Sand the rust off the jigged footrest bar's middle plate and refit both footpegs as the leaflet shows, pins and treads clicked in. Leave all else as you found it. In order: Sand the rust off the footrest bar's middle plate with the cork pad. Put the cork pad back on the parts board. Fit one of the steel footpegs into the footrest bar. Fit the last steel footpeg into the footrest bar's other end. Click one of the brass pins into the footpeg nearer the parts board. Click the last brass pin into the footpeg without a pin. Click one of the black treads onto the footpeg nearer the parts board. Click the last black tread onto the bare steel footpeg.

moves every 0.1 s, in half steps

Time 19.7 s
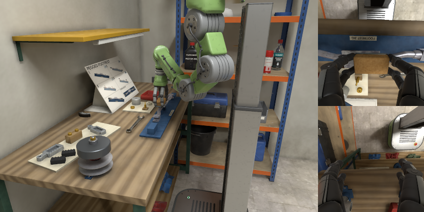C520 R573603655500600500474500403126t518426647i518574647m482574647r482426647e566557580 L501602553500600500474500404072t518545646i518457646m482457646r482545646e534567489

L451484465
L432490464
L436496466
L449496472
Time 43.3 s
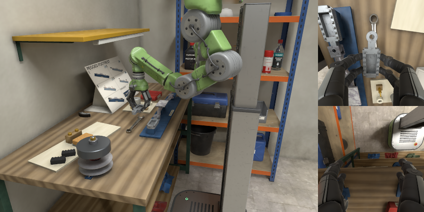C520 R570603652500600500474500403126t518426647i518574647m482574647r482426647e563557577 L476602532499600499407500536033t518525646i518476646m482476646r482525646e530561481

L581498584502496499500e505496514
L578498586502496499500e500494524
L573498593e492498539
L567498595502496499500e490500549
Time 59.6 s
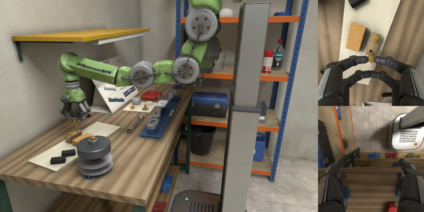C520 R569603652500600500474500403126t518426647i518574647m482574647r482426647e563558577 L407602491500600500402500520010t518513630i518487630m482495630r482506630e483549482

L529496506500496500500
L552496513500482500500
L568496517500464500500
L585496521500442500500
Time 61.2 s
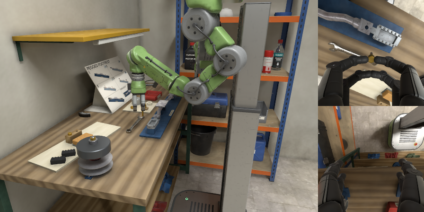C520 R570603652500600500474500403126t518426647i518574647m482574647r482426647e563558577 L477598510499600500517500401010t518513630i518487630m482495630r482506630e538564475

L596498525500466497500
L574502518
L546506510
L522508504
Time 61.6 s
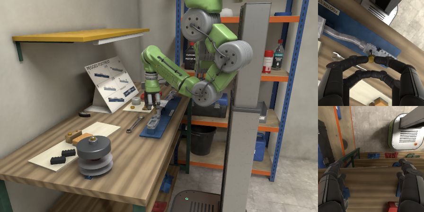C520 R570603652500600500474500403126t518426647i518574647m482574647r482426647e563558577 L490599514499600499526500403010t518513630i518487630m482495630r482506630e545564468

L508508503
L501506502
L500504500502500499500
L500500497
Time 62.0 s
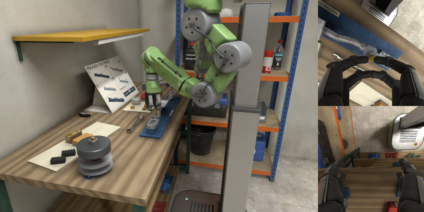C520 R570603652500600500474500403126t518426647i518574647m482574647r482426647e563558577 L491600514500600500526500403010t518513630i518487630m482495630r482506630e545565468

hold
hold
L499502498
L499504498
L499506498
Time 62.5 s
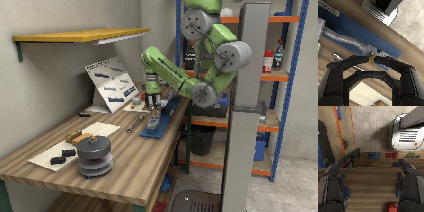C520 R570603652500600500474500403126t518426647i518574647m482574647r482426647e563558577 L491600514500600500526500403010t518513630i518487630m482495630r482506630e545565468

L499506498
L500508500
L500508500
L502512499
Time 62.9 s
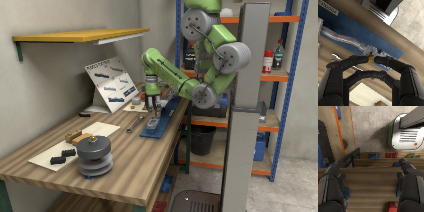C520 R570603652500600500474500403126t518426647i518574647m482574647r482426647e563558577 L490602514500600500526500403010t518513630i518487630m482495630r482506630e545567468

L502512499
hold
hold
L500500497
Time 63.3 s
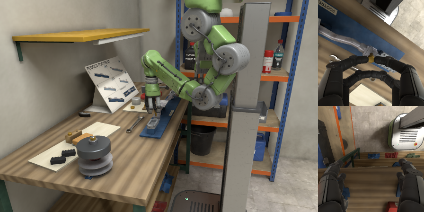C520 R570603652500600500474500403126t518426647i518574647m482574647r482426647e563558577 L491603514500600500526500403010t518513630i518487630m482495630r482506630e545568468

hold
hold
hold
L500506497
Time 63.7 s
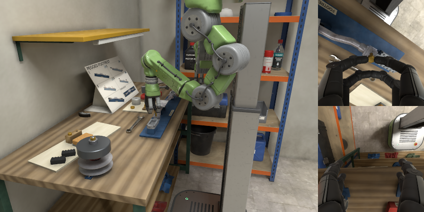C520 R570603652500600500474500403126t518426647i518574647m482574647r482426647e563558577 L490603514500600500526500403010t518513630i518487630m482495630r482506630e546568468

L500512497
L500514497
L500516497t500493497
hold
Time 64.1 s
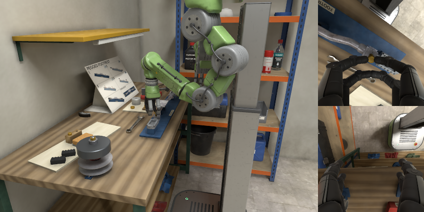C520 R570603652500600500474500403126t518426647i518574647m482574647r482426647e563558577 L490606514500600500526500403010t518513630i518487630m482495630r482506630e546570468

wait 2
L500502497t500497499i500506497m500506497r500494497
L500500497t500500499i500501500m500501500r500499500
Lt500501500i500499500m500499500r500501500
L500498500t500502500i500498500m500499500r500501500
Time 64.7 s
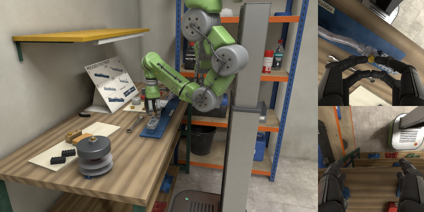C520 R570603652500600500474500403126t518426647i518574647m482574647r482426647e563558577 L490605514500600500526500403013t518514630i518486630m482493631r482507631e546570468

L499486498t500502500i500498500m500498499r500502499
L499478498t500503500i500497500m500498499r500502499
Re500502500 L499482498t500504500i500496500m500491500r500509500e502474499
L500492500t500501500i500498500
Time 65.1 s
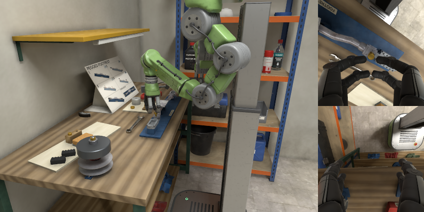C520 R570603652500600500474500403126t518426647i518574647m482574647r482426647e563558577 L490602514500600500526500403020t518518630i518482630m482488630r482512630e546567468

Li500501500
Lt500499501i500501500m500496500
Lt500495501i500502500m500503500r500497500
Lt500494500i500505500m500505500r500495499
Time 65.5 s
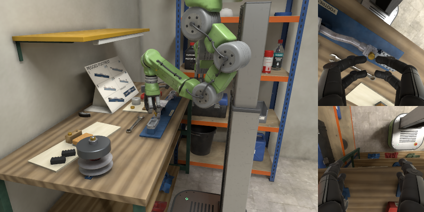C520 R570603652500600500474500403126t518426647i518574647m482574647r482426647e563558577 L490602514500600500526500403015t518515631i518483630m482485630r482515631e546566468

Lr500495500
Lt500496500i500505500m500505500r500495500
Li500505500m500505500r500495500
Lt500497500i500505500m500505500r500495500
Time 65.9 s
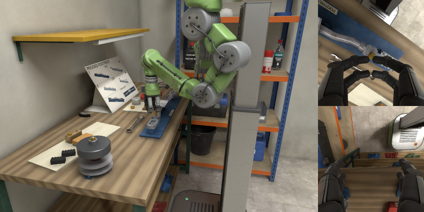C520 R570603652500600500474500403126t518426647i518574647m482574647r482426647e563558577 L490602514500600500526500403004t518510631i518490630m482491631r482509631e546566468

Lt500496500i500505500m500505500r500495500
Lt500496500i500505500m500504500r500496500
L500502497t500496500i500504500
L500508497t500498498i500505497m500506496r500494496
